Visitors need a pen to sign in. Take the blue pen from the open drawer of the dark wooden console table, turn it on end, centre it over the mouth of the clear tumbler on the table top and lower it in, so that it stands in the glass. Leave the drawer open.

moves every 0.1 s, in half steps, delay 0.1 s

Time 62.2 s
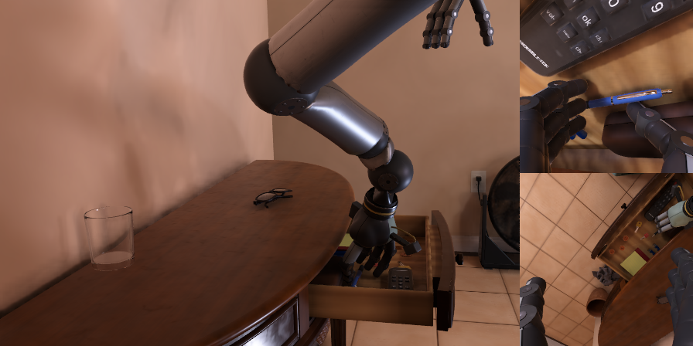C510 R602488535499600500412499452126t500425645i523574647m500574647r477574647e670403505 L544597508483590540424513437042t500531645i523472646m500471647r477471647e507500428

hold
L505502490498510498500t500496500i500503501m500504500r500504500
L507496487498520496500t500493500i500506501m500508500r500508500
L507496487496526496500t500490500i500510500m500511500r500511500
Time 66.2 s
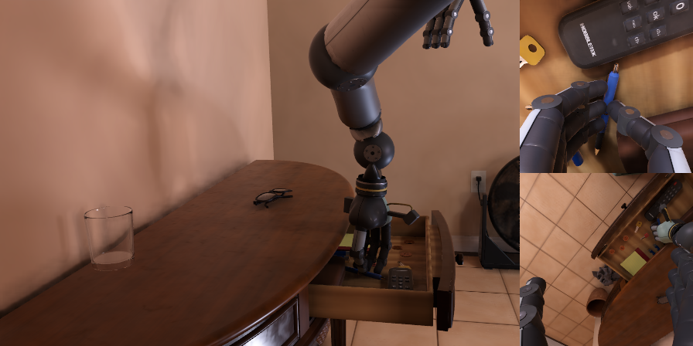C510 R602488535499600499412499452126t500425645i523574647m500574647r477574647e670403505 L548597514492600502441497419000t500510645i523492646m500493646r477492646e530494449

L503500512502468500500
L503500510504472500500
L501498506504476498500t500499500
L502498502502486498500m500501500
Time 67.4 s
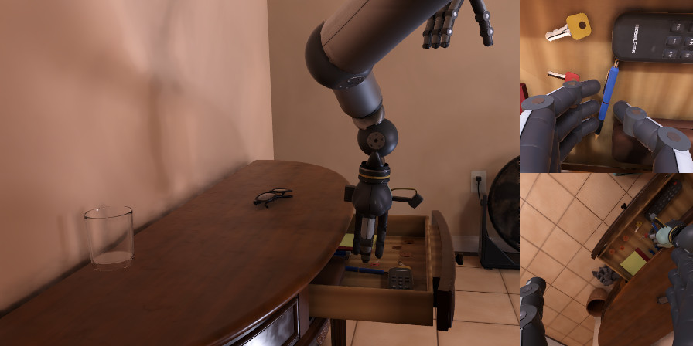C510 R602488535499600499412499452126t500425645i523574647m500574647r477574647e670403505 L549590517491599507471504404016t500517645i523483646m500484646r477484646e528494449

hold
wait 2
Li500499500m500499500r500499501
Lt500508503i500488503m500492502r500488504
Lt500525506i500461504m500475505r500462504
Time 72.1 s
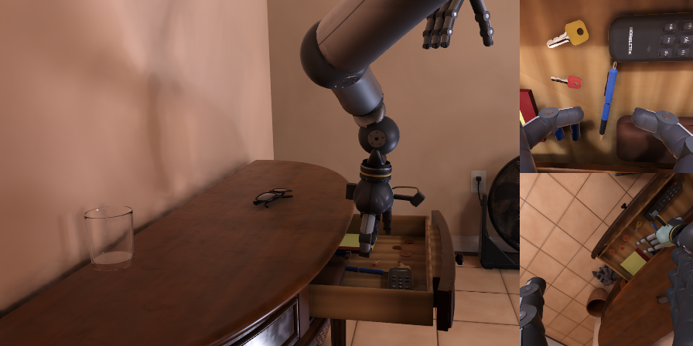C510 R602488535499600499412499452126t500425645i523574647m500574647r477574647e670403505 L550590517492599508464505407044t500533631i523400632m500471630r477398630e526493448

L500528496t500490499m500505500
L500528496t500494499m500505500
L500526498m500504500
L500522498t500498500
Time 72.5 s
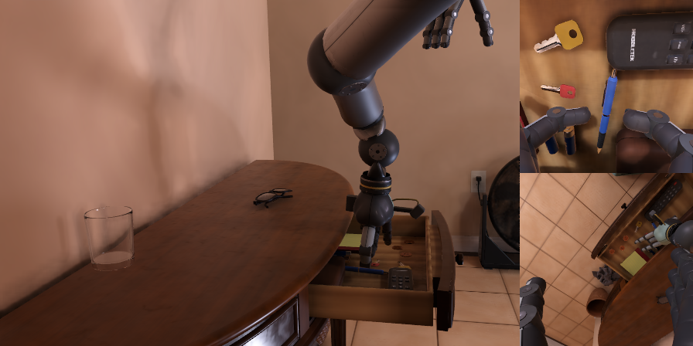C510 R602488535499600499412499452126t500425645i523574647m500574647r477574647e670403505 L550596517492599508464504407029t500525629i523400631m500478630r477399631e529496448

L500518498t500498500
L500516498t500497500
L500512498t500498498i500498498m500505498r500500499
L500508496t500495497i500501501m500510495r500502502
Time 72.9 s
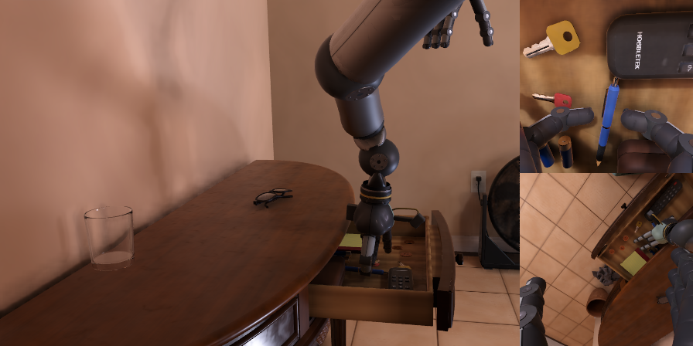C510 R602488535499600499412499452126t500425645i523574647m500574647r477574647e670403505 L550601517492599508464504407024t500523629i523400631m500481630r477399631e532498448

L500504496t500498500i500497498m500500501r500498498
Li500496496m500496502
Li500497497
Li500497497m500497501r500496496
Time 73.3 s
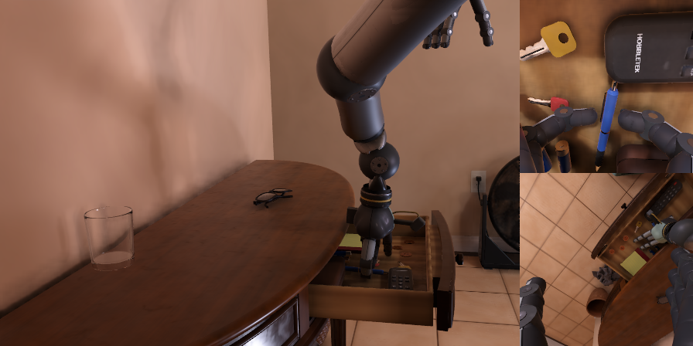C510 R602488535499600499412499452126t500425645i523574647m500574647r477574647e670403505 L550602517492599508464504407020t500520629i523400631m500483630r477400632e532499448

Lt500498500i500498498m500502500r500497497
Lt500495500i500497497m500505500
Lt500495500
Lt500495500m500505500
Lm500505500
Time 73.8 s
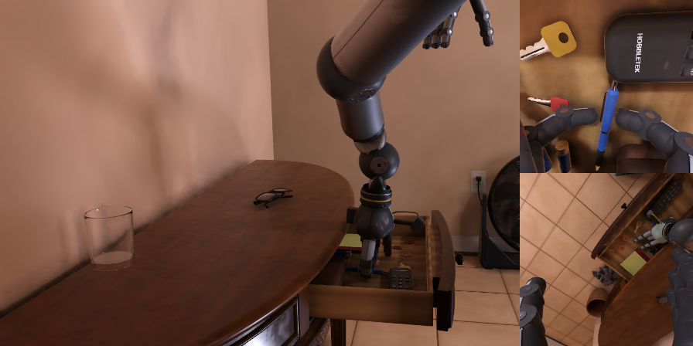C510 R602488535499600499412499452126t500425645i523574647m500574647r477574647e670403505 L550602517492599508464505407014t500517629i523401632m500485630r477401632e532499448

Lt500497500m500505500
Lt500497500m500505500
Lt500499500m500501500
L500498498t500500499i500497497m500503498r500497497
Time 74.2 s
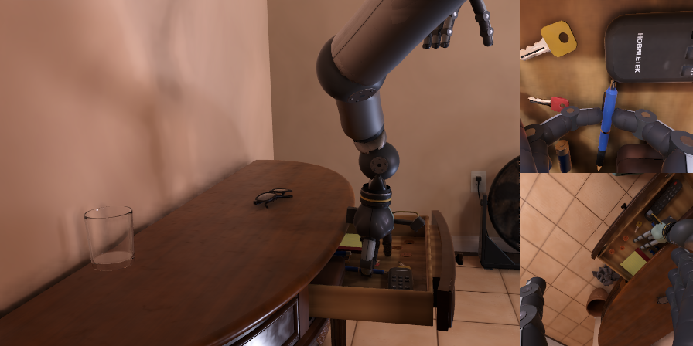C510 R602488535499600499412499452126t500425645i523574647m500574647r477574647e670403505 L550602517492599508464505407007t500514629i523401632m500489631r477401632e532498448

Lt500498498i500501500m500506496r500501500
L500498498i500504503r500504503
L500492498t500496498i500505504m500507497r500506504
L500484496i500504503r500504503
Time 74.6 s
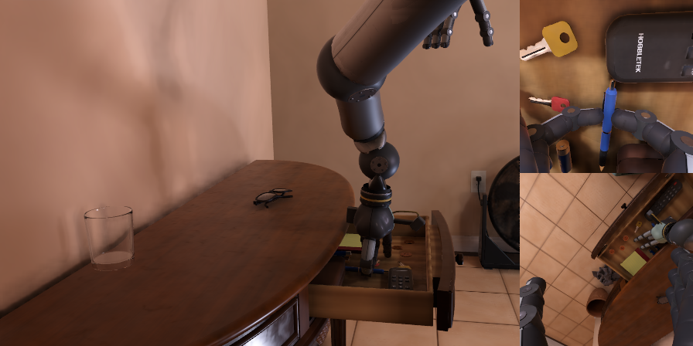C510 R602488535499600499412499452126t500425645i523574647m500574647r477574647e670403505 L550602517492599508464505407006t500514628i523405635m500490630r477405635e532498448

L498480496t500497499m500504498
L498476498t500496498i500501501m500505497r500499499
L502472498r500499499
L504470496i500501500m500506497
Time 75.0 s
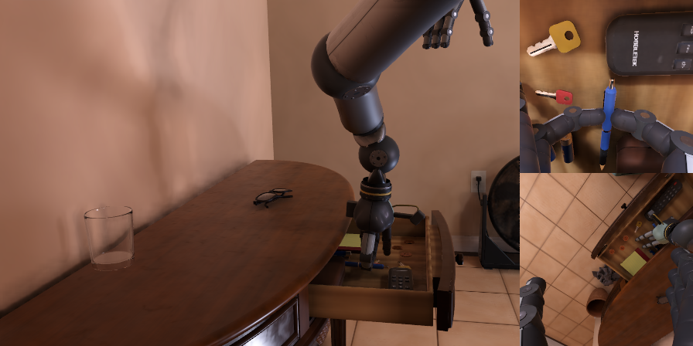C510 R602488535499600499412499452126t500425645i523574647m500574647r477574647e670403505 L550598517492599508464505407004t500513629i523410640m500491630r477411640e530497448

L511468493
L519468492
L531474489i500505503r500497498
L540480486i500507504
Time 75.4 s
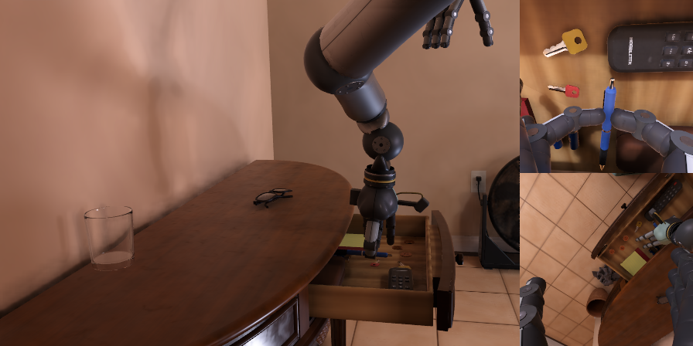C510 R602488535499600499412499452126t500425645i523574647m500574647r477574647e670403505 L553592516492599508464505407004t500513629i523412640m500491630r477414642e528495448

L546484484
L548484483e515496510
L544484484
L535486487i500502501
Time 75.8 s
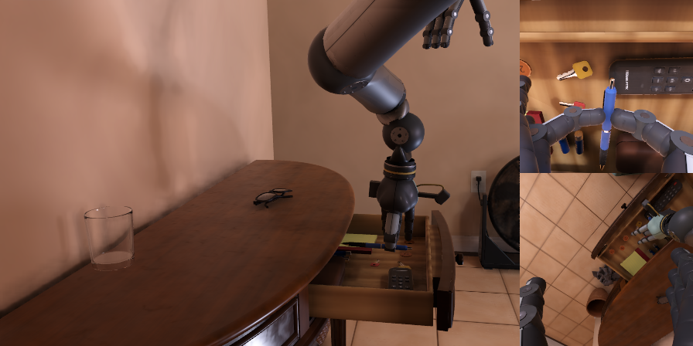C510 R602488535499600499412499452126t500425645i523574647m500574647r477574647e670403505 L562588514492599508464505407004t500513629i523418644m500491630r477414642e529495449

L521492490
hold
L500498498
hold
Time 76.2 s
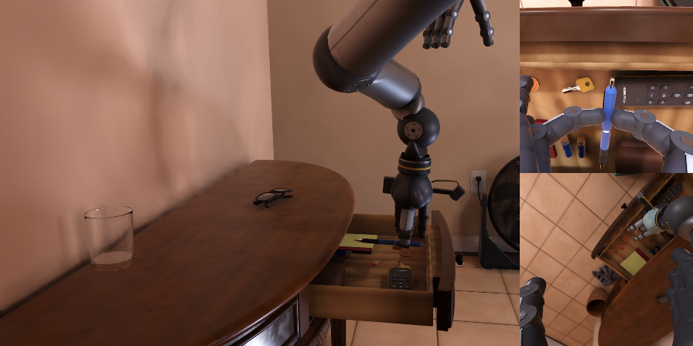C510 R602488535499600499412499452126t500425645i523574647m500574647r477574647e670403505 L567586512492599508464505407004t500513629i523420644m500491630r477414642e531495450

L500494498
L500470498506492497500e478482500
L500444496513484493500e454462496
L499426494517480488500e439452490
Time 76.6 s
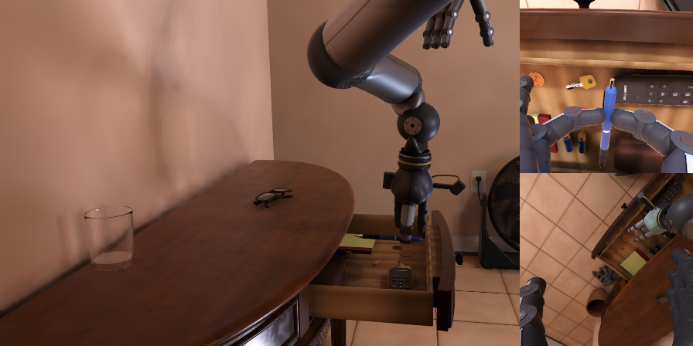C510 R602488536499600499412499452126t500425645i523574647m500574647r477574647e670403505 L568582512493599511468508406004t500513629i523420644m500491630r477414642e529494450

L497420492518476484500e435458482
L491422491516474481500e437474470
L485422492518474482500
L477426490518474482500
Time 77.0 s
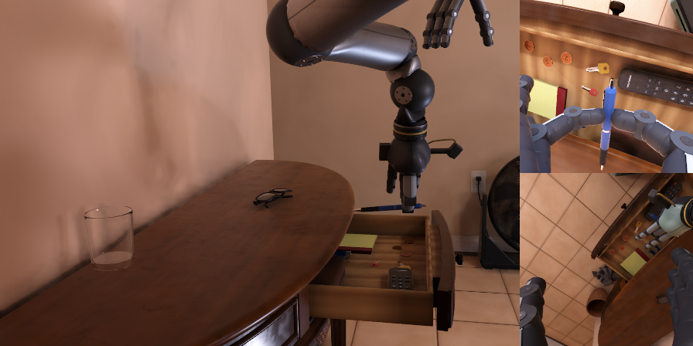C510 R602488535499600499412499452126t500425645i523574647m500574647r477574647e670403505 L566565511502597524488524404004t500513629i523420644m500491630r477414642e515485445

L469430487518474482500
L461436486518474482500
L455442484520472484500
L449450483520472484500
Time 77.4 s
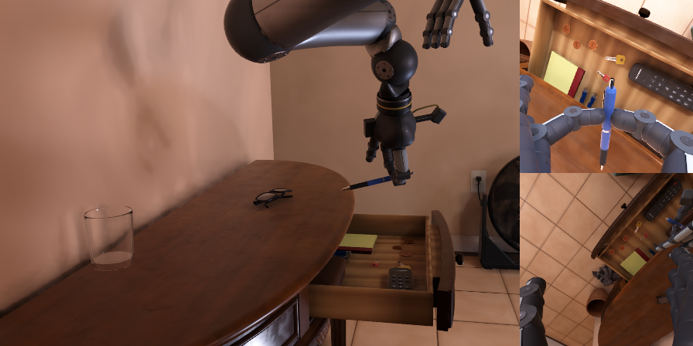C510 R602488535499600499412499452126t500425645i523574647m500574647r477574647e670403505 L559550509508592539511538408004t500513629i523420644m500491630r477414642e501483433

L445456483520474484500
L439462482520474484500
L439466482520474484500e452498411
L442470480520474484500
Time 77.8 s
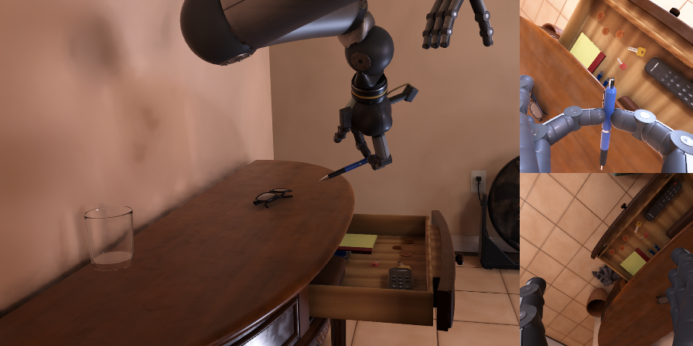C510 R602488535499600499412499452126t500425645i523574647m500574647r477574647e670403505 L547541506509584554534548419004t500513629i523420644m500491630r477414642e490483416

L439472482521474486500
L439474482521474486500
L441472482521474486500
L443472482521472486500
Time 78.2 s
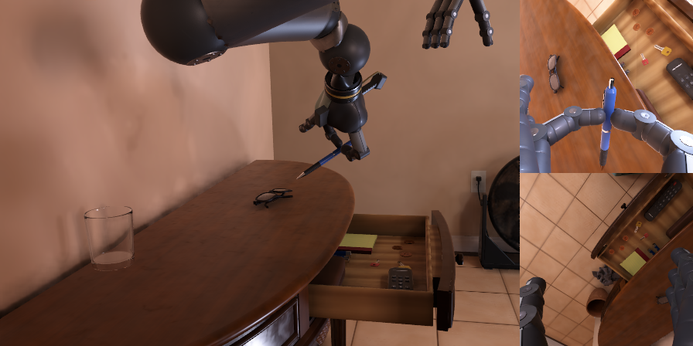C510 R602488535499600499412499452126t500425645i523574647m500574647r477574647e670403505 L533535502505573568554555437004t500513629i523420644m500491630r477414642e483483396

L443474482521472486500
L445474483521474488500
L443474482523472488500
L443474484523472488500
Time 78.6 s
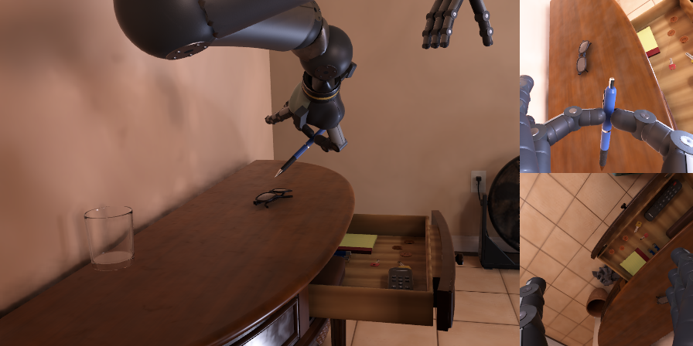C510 R602488535499600499412499452126t500425645i523574647m500574647r477574647e670403505 L520529499497561579571557459004t500513629i523420644m500491630r477414642e480482378

L443476482523472490500e499484444
L445476483523472490500
L443478484521472490500
L443480484521472490500
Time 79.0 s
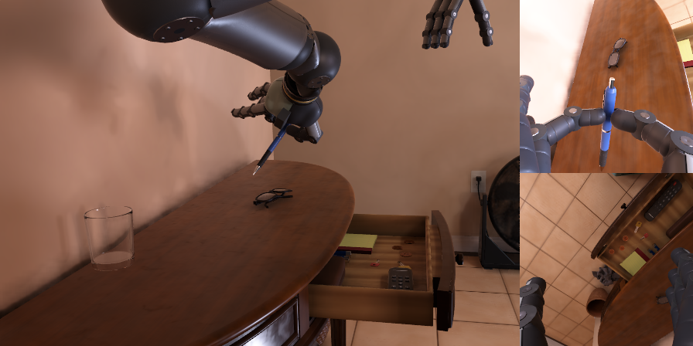C510 R602488535499600499412499452126t500425645i523574647m500574647r477574647e670403505 L507524495483548586582555485004t500513629i523420644m500491630r477414642e481479365

L443482484523470492500
L441486484523470492500
L443488484523470492500
L441488484521470494500
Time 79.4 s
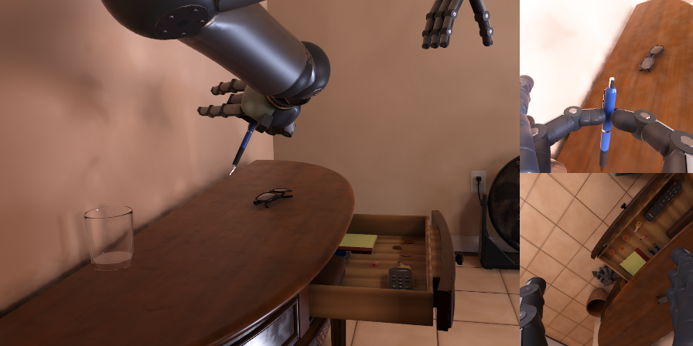C510 R602488535499600500412499452126t500425645i523574647m500574647r477574647e670403505 L493520492467536587586550512004t500513629i523420644m500491630r477414642e482478359

L441490484521470494500
L439492484523470494500
L439494484521468494500
L439494484521468494500e508534523
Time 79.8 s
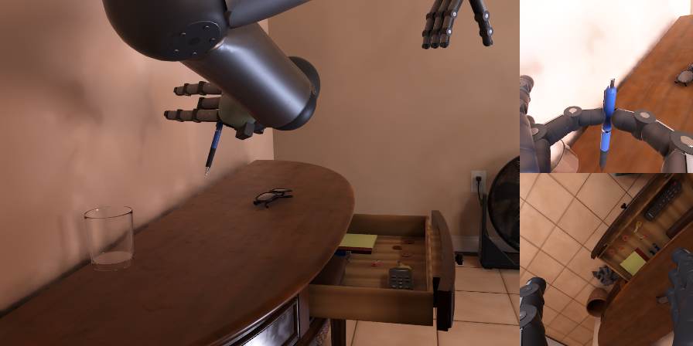C510 R602488535499600500412499452126t500425645i523574647m500574647r477574647e670403505 L480519488449524583583541538004t500513629i523420644m500491630r477414642e483483358

L439498484520468496500e507536527
L437500484520468496500
L439502484520468496500
L437500484520466496500
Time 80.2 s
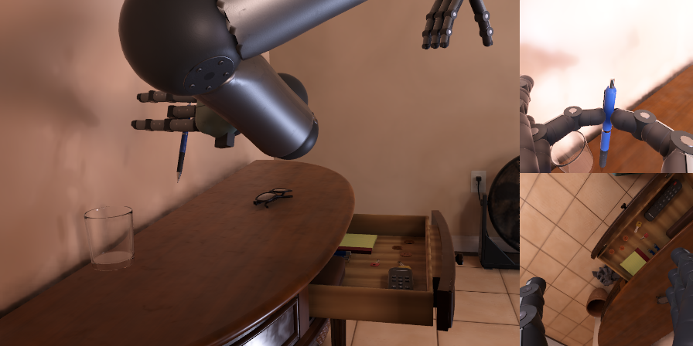C510 R602488535499600500412499452126t500425645i523574647m500574647r477574647e670403505 L465519484432515572572530562004t500513629i523420644m500491630r477414642e485489362

L439502484518468496500
L439502486518468496500
L437502486518466496500e516536546
L435502486518466496500e515532550
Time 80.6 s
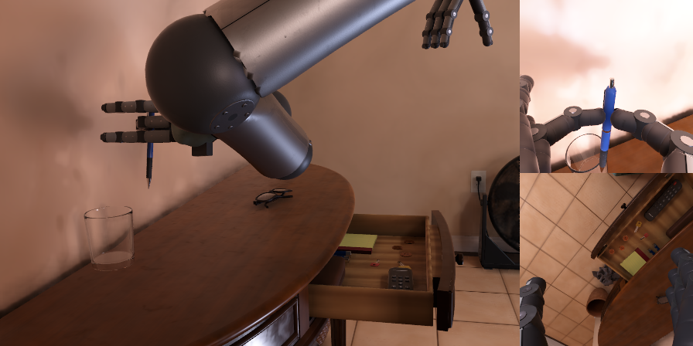C510 R602488535499600500412499452126t500425645i523574647m500574647r477574647e670403505 L451520480417509555556517581004t500513629i523420644m500491630r477414642e488498369

L437502486518468496500
L443500488517470496500
L449498489513472495500e526538541
L461498490510478497500e529540531
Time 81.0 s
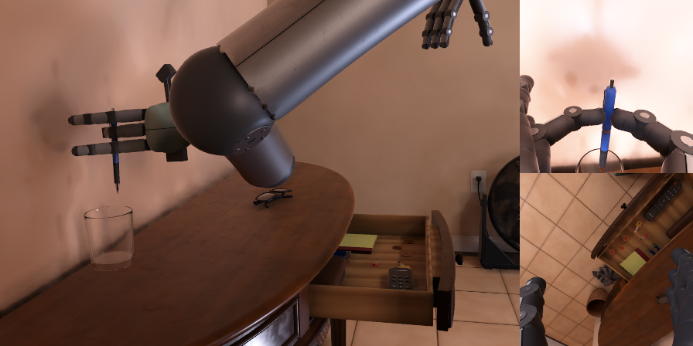C510 R601488535499600500412499452126t500425645i523574647m500574647r477574647e670403505 L437520477407506535536505593004t500513629i523420644m500491630r477414642e491504378

L473500491508484497500e526534523
L486498495
L498498498
hold
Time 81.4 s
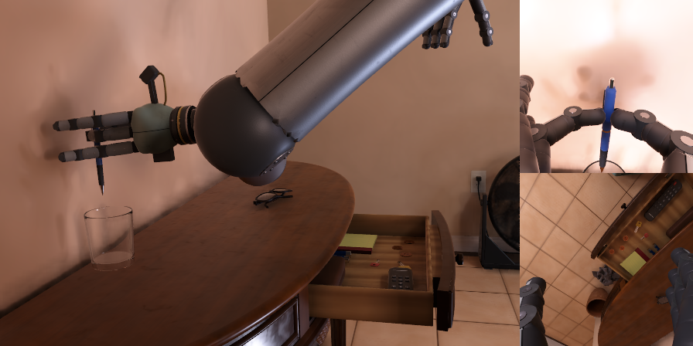C510 R602488535499600500412499452126t500425645i523574647m500574647r477574647e670403505 L431521475404507526526499596004t500513629i523420644m500491630r477414642e496511382

hold
hold
hold
L504496500
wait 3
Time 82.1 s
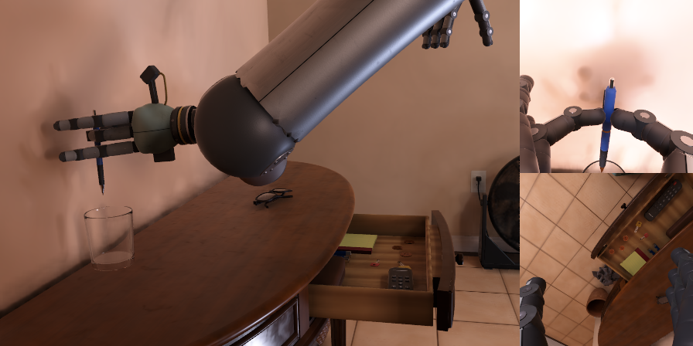C510 R602488535499600500412499452126t500425645i523574647m500574647r477574647e670403505 L431521476404507526526499596004t500513629i523420644m500492630r477414642e496511382

L508510503e515518510
L511526507e529532515
L509542507
L506548503
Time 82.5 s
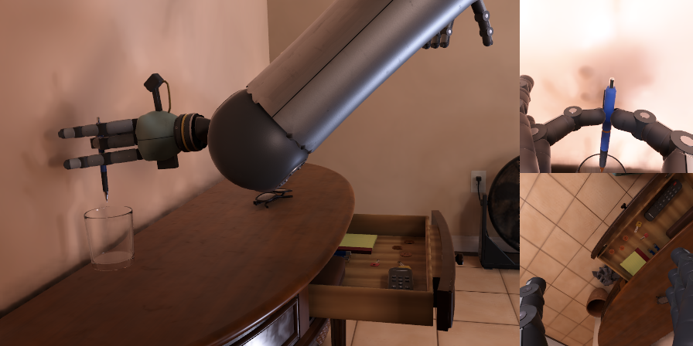C510 R602488535499600500412499452126t500425645i523574647m500574647r477574647e670403505 L433525477404507526526499596004t500513629i523420644m500492630r477414642e499514383

L504550498
L504548498
L502544498
L502538500
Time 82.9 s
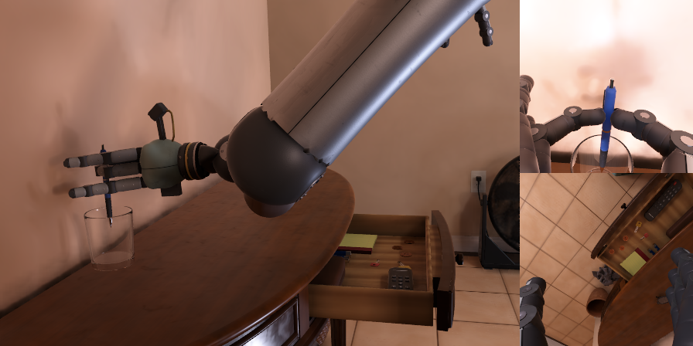C510 R602488535499600500412499452126t500425645i523574647m500574647r477574647e670403505 L433536477404506526526499596004t500513629i523420644m500492630r477414642e503518384

L502532498e509508513
L502528498e507506511
L502522498e507506511
L502518498t500497499i500501500m500507496
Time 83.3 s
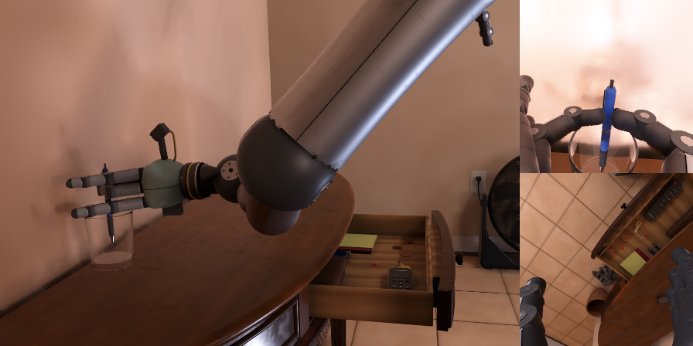C510 R602488535499600500412499452126t500425645i523574647m500574647r477574647e670403505 L433544477404506526526499596004t500513629i523420644m500492630r477414642e505520386

L502514498
L502510498
Li500502500
hold
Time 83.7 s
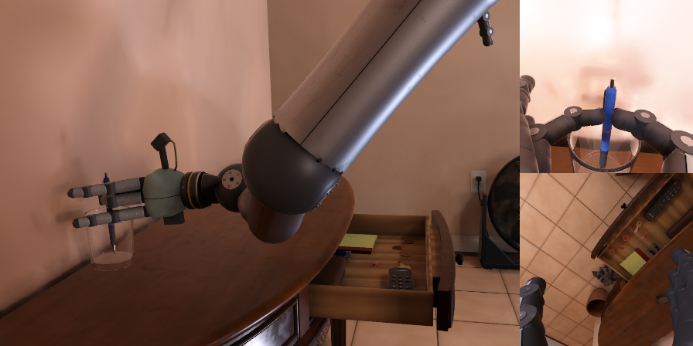C510 R602488535499600500412499452126t500425645i523574647m500574647r477574647e670403505 L433547477404507526526499596004t500514629i523421645m500492630r477414642e506521386

hold
Lt500498499i500499500m500503498r500498499
L500496498t500500499m500501500r500499500
L500494498t500501500m500499500
L502494500
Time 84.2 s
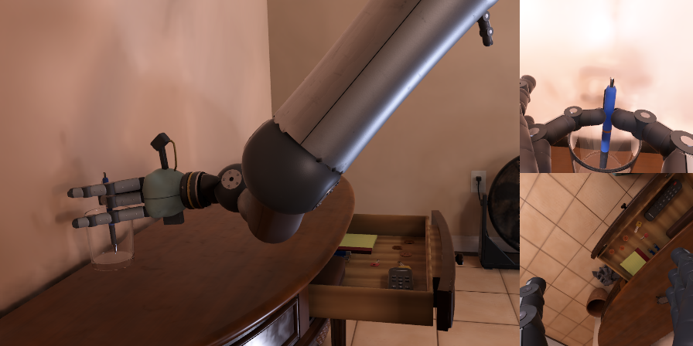C510 R602488535499600500412499452126t500425645i523574647m500574647r477574647e670403505 L433547477404507526526499596004t500514629i523422645m500492630r477414642e506521386

L502492500t500502500m500498500
L502488498t500505500i500488494m500494500r500493495
L502480498t500508500i500484491m500490500r500488491
L504470498t500510500i500484490m500488500r500490493
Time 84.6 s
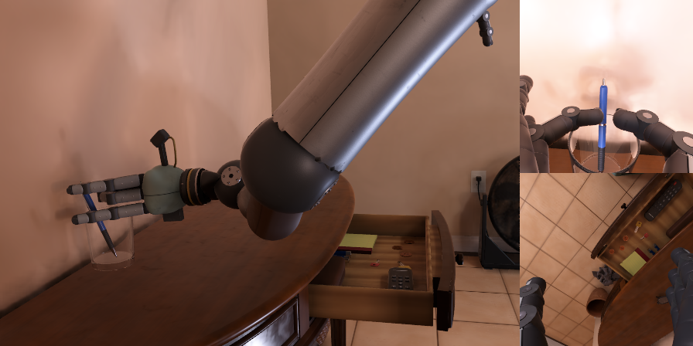C510 R602488535499600499412499452126t500425645i523574647m500574647r477574647e670403505 L433545477404507526527500596010t500516629i523416642m500488630r477414642e506521386

L508454497t500511500i500488492m500488500r500485489
L515442495t500508500i500490493m500491500r500489491
L529438491t500504500
L546442486i500496497r500493494e517516494
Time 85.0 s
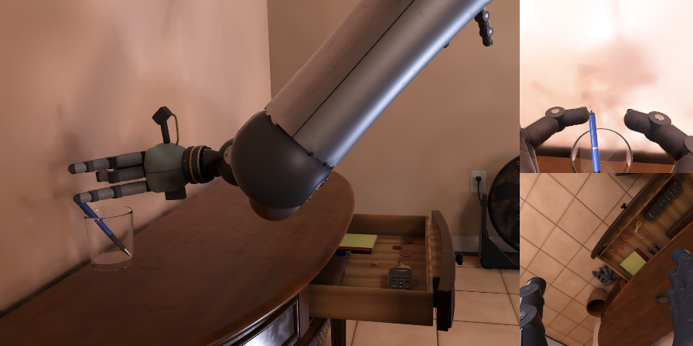C510 R602488535499600499412499452126t500425645i523574647m500574647r477574647e670403505 L435535476404507527527499596033t500527629i523400631m500475630r477403634e504519384

L560456482e539536496
L570466481r500496496e553546497
L572470481r500498498e570554499
L566474480e580554500
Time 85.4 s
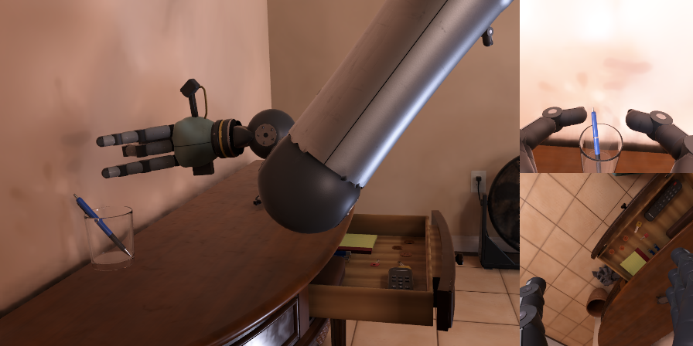C510 R602488535499600499412499452126t500425645i523574647m500574647r477574647e670403505 L449526473404507527527500596036t500528629i523398630m500474630r477398630e510525382

L554480481502498502500e570542501
L542486486e554528503
L523492492e530514505
Le510506505
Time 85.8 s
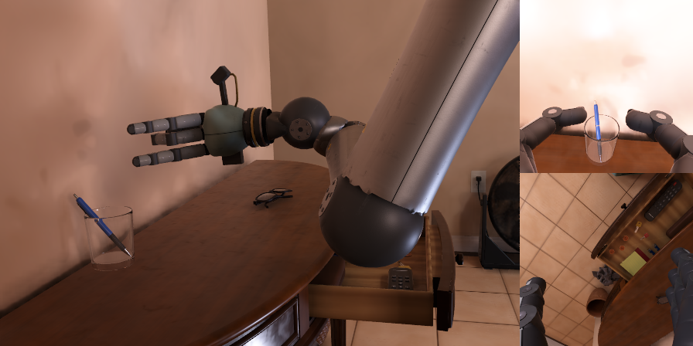C510 R602488535499600499412499452126t500425645i523574647m500574647r477574647e670403505 L459522470404507526526499596036t500528629i523398629m500474630r477397629e525534381

L500498498
hold
hold
hold
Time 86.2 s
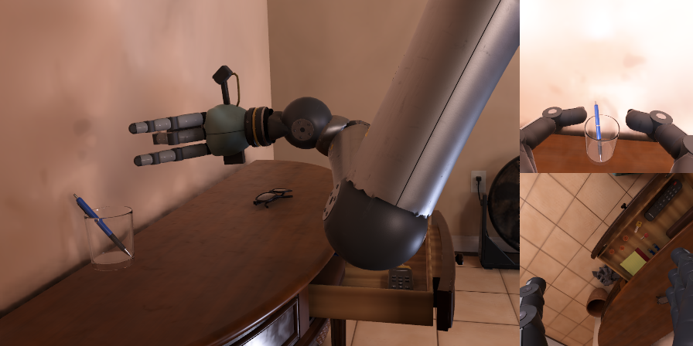C510 R602488535499600499412499452126t500425645i523574647m500574647r477574647e670404505 L459522470404506526526499596036t500528629i523398629m500474630r477397629e526535381

hold
hold
hold
hold
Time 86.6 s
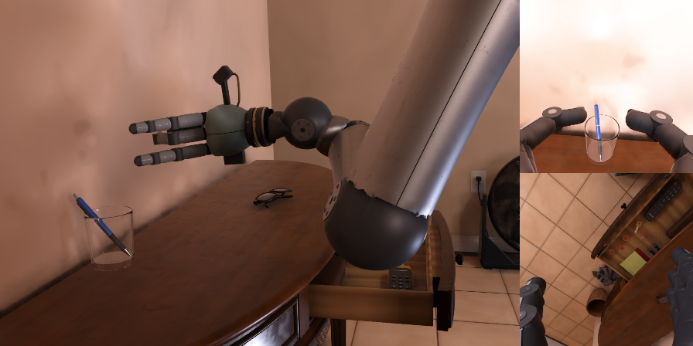C510 R602488535499600500412499452126t500425645i523574647m500574647r477574647e670403505 L459522470404506526526499596036t500528629i523398629m500474630r477397629e526535381

hold
hold
hold
hold
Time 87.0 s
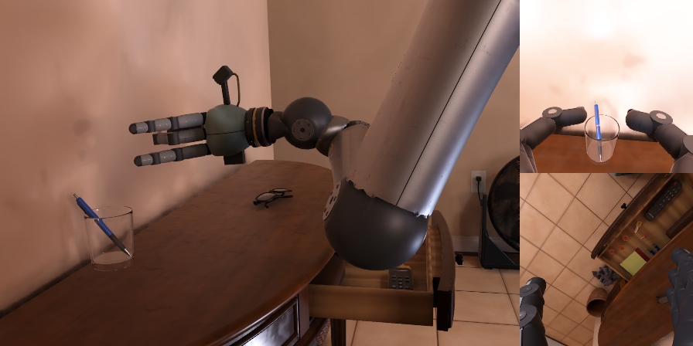C510 R602488535499600500412499452126t500425645i523574647m500574647r477574647e670403505 L459522470404506526526499596036t500528629i523398629m500474630r477397629e526535381

done
